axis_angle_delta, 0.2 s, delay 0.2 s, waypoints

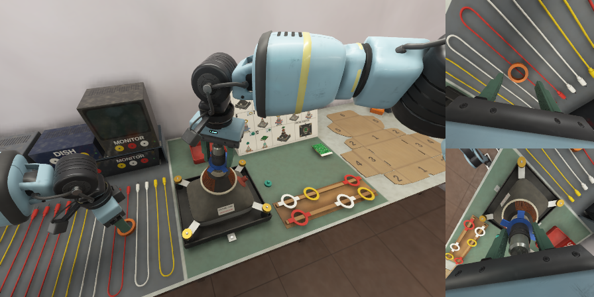R 497 9 225, -1 0 -100, 32 95 0, 51. L 413 300 60, 0 1 -100, 67 74 1, 67. Base. Head 0 44. Camera 195 -1 557, 72 0 -70, -1 -100 0

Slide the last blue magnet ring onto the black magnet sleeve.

right position: 0.0 0.0 0.0; rotation: 0.12 -0.06 -0.99 0.5; gripper: 3.9
left position: 0.0 -0.1 -0.1; rotation: 0.89 -0.20 -0.40 0.2
base: 0.0 0.0 0.0
